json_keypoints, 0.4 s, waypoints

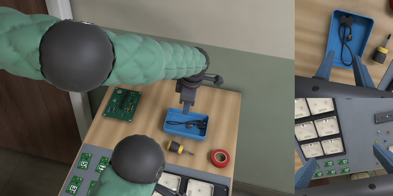R 738 47 277, 0 0 -100, 0 -100 0, 110. L 792 503 102, 0 0 -100, -3 -100 0, 36. Camera 809 -215 957, -14 64 -76, 97 23 1
{"right": {"points": [738.4, 47.4, 397.0, 738.2, 112.4, 276.9, 738.1, -17.6, 277.0]}, "left": {"points": [791.7, 503.3, 221.7, 791.2, 474.7, 101.8, 792.9, 531.0, 101.6]}}

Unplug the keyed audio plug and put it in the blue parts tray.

{"right": {"points": [738.2, 47.1, 397.0, 738.1, 112.0, 277.0, 738.0, -18.0, 277.0]}, "left": {"points": [754.7, 503.7, 255.3, 753.3, 448.5, 135.5, 756.7, 558.2, 135.2]}}
